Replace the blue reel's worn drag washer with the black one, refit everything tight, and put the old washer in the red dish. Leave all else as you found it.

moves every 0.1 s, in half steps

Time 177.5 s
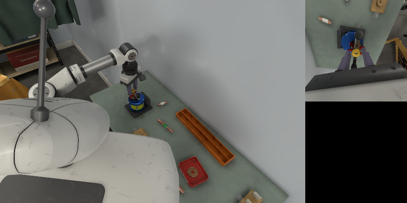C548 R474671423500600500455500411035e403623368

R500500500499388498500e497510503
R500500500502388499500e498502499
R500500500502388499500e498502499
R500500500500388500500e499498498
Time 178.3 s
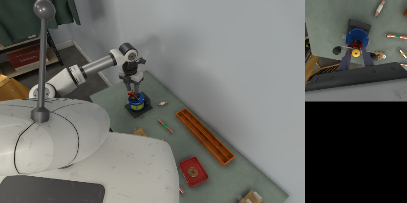C548 R475671423500600501592500462035e402624369

R500500500499390498500e501492498
R500500500500390500500e500500500
R500500500500388500500e500500500
R500500500500388500500e501504502
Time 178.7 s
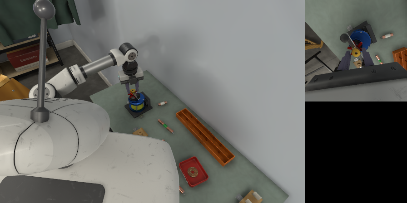C548 R475671423500600500591500542035e403623369

R500500500502388499500e500500500
R500500500502388499500e499506502
R500500500500388500500
R500500500500394500465
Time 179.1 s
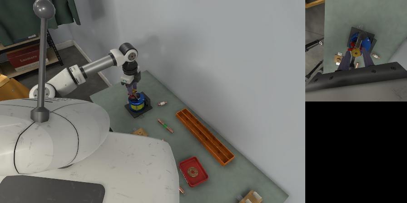C548 R474671423500600500531500595035e403623368

R500500500500426500500e502486493
R500500500500462500500e497510503
R499500502500486500500
R500500500
